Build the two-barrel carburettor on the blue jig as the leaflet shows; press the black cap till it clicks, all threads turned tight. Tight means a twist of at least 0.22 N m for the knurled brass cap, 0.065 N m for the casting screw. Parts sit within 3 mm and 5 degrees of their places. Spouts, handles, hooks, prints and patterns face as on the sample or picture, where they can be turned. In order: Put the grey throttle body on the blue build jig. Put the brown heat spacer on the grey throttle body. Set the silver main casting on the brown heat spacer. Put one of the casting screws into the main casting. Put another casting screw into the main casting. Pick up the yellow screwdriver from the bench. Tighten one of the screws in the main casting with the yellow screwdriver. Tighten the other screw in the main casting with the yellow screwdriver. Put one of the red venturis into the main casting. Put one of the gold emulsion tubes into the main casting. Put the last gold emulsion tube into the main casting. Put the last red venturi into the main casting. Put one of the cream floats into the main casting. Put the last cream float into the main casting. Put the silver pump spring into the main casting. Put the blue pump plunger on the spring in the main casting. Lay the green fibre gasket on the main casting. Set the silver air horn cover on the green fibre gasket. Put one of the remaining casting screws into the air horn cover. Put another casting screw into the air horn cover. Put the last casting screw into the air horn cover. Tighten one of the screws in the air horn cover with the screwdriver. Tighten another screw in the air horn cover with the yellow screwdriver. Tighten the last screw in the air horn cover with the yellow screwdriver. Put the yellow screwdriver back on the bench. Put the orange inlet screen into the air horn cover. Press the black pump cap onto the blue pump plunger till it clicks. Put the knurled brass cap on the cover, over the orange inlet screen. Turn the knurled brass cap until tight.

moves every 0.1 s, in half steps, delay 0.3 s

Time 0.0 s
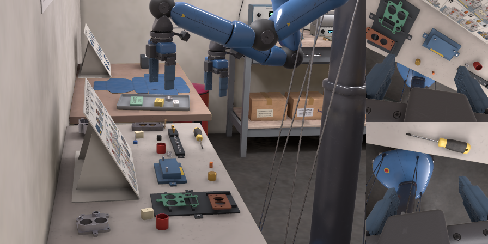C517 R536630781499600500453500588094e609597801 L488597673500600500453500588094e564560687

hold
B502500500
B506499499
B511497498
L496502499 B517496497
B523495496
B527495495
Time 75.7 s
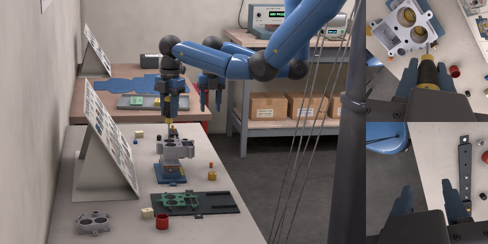C517 R530639753500600500401500487046e607599763 L494633714500600500435500576028e565582679

L498502500500610500500
L498502500500612502500
L498502500500612502500
L498502502500610502500
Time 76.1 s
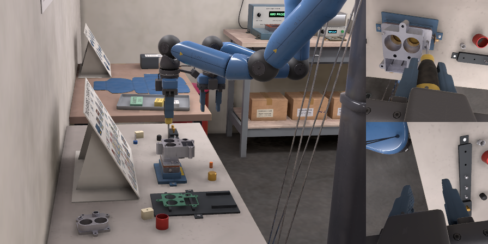C517 R530639753500600500401500487046e607599763 L493633714500600500512500599028e565582679

L498502502500610500500
L498502502500610500500
L500502502500610502500
L500502502500610502500
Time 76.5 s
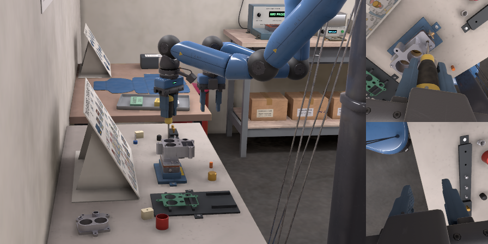C517 R530639753500600500401500487046e607599763 L493633714500600500582500557028e564581679

L500502502500610502500
L500502502500610500500
L500502502500612500500
L500502502502612500500
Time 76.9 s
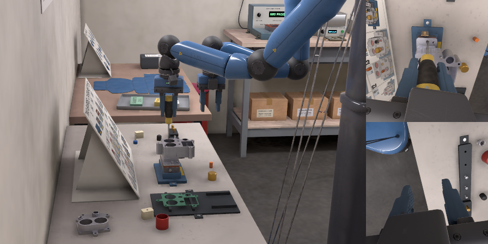C517 R530639753500600500401500487046e607599763 L493633714500600500599500488028e565581679

L502502500502610500500
L502502500502606502500
L502502502500594502500
L500502502500578500500
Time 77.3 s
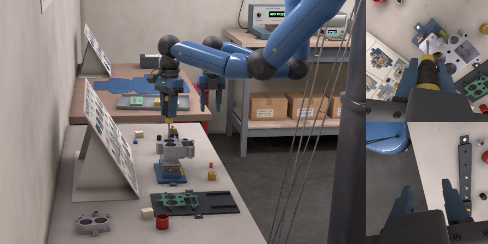C517 R530639753500600500401500487046e607599763 L493633714501600500548499412028e564581680

L500502500502546500500
L500502500
hold
hold
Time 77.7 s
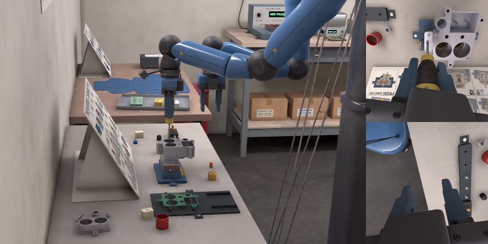C517 R530639753500600500401500487046e607599763 L494634714500600499485499401028e565581679

L500494500500490500500
L502488498500474500500
L500490500500436500500
L498498502500402500500
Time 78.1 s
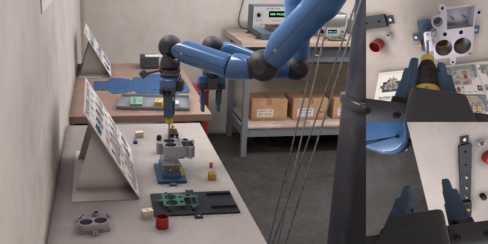C517 R530639753500600500401500487046e607599763 L494633714500600500483500401028e565582679

L498500500500388500500
L498498500500384500500
L498498498500384500500
L498498498500384500500
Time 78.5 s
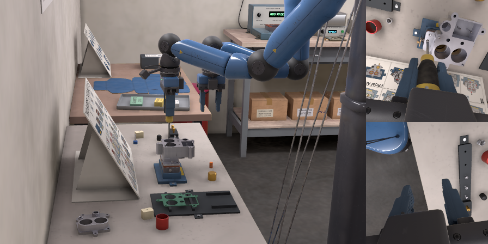C517 R530639753500600500401500487046e607599763 L494632714501600500527500404028e565581679

L500500498500384500500
L500500498500384500500
L500500498500384500500
L502498498500384500500
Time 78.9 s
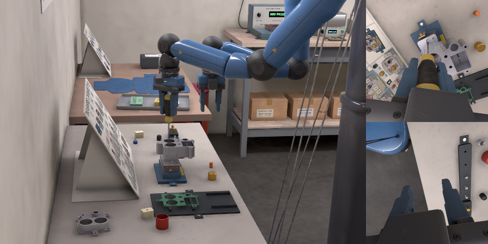C517 R530639753500600500401500487046e607599763 L493632714500600500595500470028e565581679

L502498498500382500500
L502500498500382500500
L502500498500384500500
L502498500500384500500
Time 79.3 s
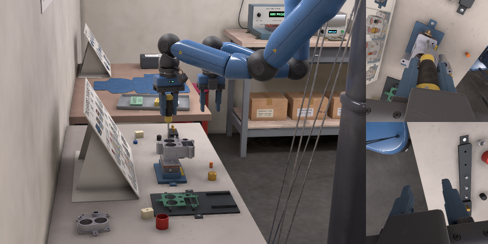C517 R530639753500600500401500487046e607599763 L493632714500600500584500555028e565582679

L502498500500384500500
L502498500500384500500
L502500500500384500500
L502500500500384500500
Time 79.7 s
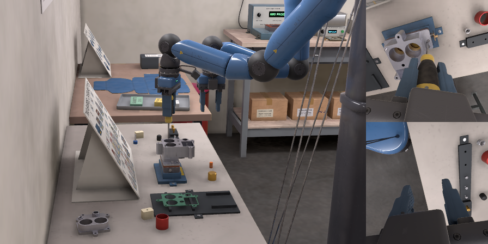C517 R530639753500600500401500487046e607599763 L493632713500600500510500599028e565582679

L502498502500384500500
L502498502500388500500
L502498502500404500500
L502500500500428500500
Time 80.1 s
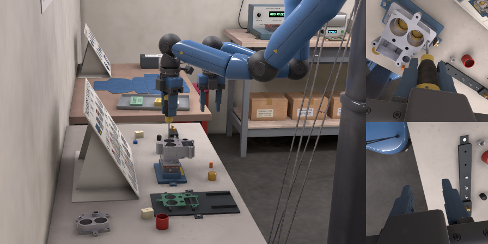C517 R530639753500600500401500487046e607599763 L494632713500600500430500571028e565582679

L500504500500460502500
L500508500
L500506500500498500500
L502504500
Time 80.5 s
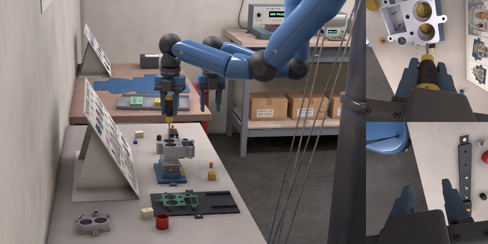C517 R530639753500600500401500487046e607599763 L494632714500600500402500518028e565582679

hold
hold
hold
L500502498500550498500
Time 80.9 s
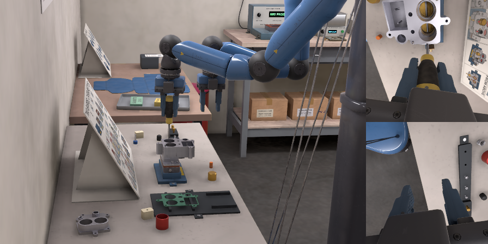C517 R530639753500600500401500487046e607599763 L494634714499600500401499512028e566582679

L498502498500600498500
L498502498500616500500
L498502500498618500500
L498502500498620500500
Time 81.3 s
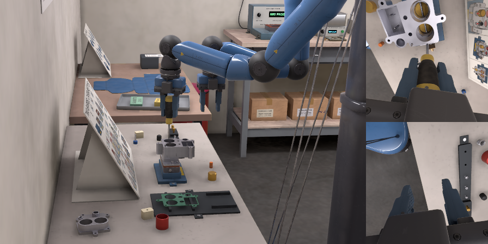C517 R530639753500600500401500487046e607599763 L494634713500600500412500547028e565582679

L498502500500618500500
L500502500500618500500
L500502500500618500500
L500502500500618500500
